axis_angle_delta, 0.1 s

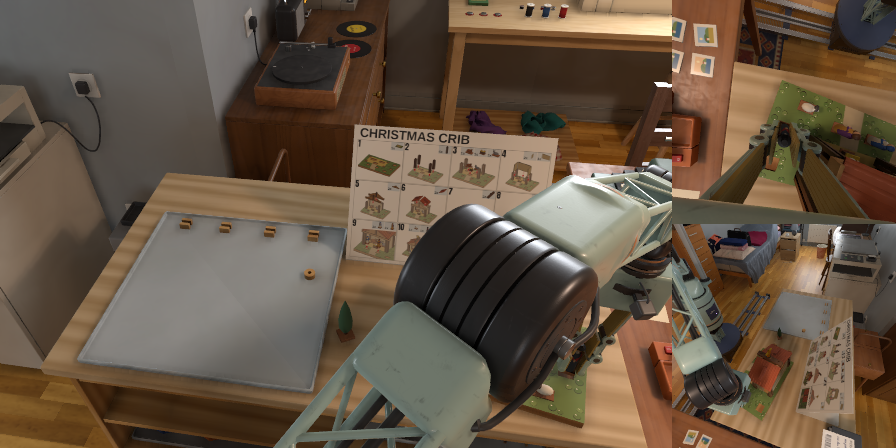R 797 -594 60, -9 11 -99, -1 99 11, 19. Base. Camera 185 -286 888, 73 13 -67, 16 -99 -2

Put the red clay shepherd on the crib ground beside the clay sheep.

position: 0.0 0.1 -0.2; rotation: 0.90 -0.44 0.00 0.5; gripper: 0.0
base: 0.0 0.0 0.0
